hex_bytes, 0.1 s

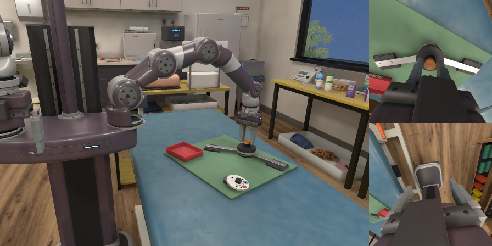R -367 242 516, 0 100 0, -95 0 -30, 94. L 278 440 1052, 1 100 0, 78 -1 -63, 38. Base. Camera 518, 0 33 94, 100 -1 0

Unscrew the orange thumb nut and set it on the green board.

8008008008008008000007FC7FE801806801AA0975800800800
